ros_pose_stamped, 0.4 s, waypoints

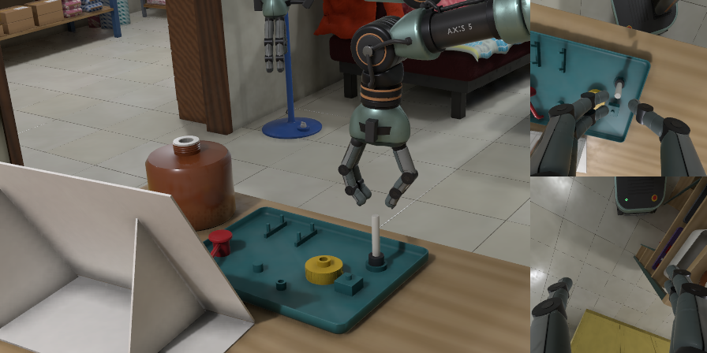R 487 -202 200, 0 0 -100, 0 100 0, 126, tips 0 -75 146, 12 74 147, -12 74 147. L 267 379 129, 5 -2 -100, -94 33 -6, 26, tips 0 22 146, 12 -21 147, -12 -21 147. Base. Camera 238 1530 645, 16 -91 -38, -99 -14 -7
right_pose: {position: {x: 0.4868, y: -0.2022, z: 0.1998}, orientation: {x: 0.000, y: -1.000, z: 0.001, w: 0.001}}
right_gripper: {position: 0.1261}
right_thumb: {thumb_x: 0.0000, thumb_y: -0.0749, thumb_z: 0.1456}
right_index: {index_x: 0.0115, index_y: 0.0736, index_z: 0.1467}
right_middle: {middle_x: -0.0115, middle_y: 0.0736, middle_z: 0.1467}
left_pose: {position: {x: 0.2674, y: 0.3793, z: 0.1293}, orientation: {x: -0.579, y: 0.815, z: -0.023, w: 0.016}}
left_gripper: {position: 0.0262}
left_thumb: {thumb_x: 0.0000, thumb_y: 0.0221, thumb_z: 0.1459}
left_index: {index_x: 0.0115, index_y: -0.0211, index_z: 0.1468}
left_middle: {middle_x: -0.0115, middle_y: -0.0212, middle_z: 0.1466}
base: {forward: 0.0000, left: 0.0000, turn_left: 0.000}

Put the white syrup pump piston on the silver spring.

right_pose: {position: {x: 0.4867, y: -0.2022, z: 0.1999}, orientation: {x: 0.000, y: -1.000, z: 0.000, w: 0.001}}
left_pose: {position: {x: 0.2661, y: 0.3802, z: 0.0946}, orientation: {x: -0.579, y: 0.815, z: -0.023, w: 0.016}}
left_gripper: {position: 0.0258}
left_thumb: {thumb_x: 0.0000, thumb_y: 0.0217, thumb_z: 0.1458}
left_index: {index_x: 0.0115, index_y: -0.0212, index_z: 0.1468}
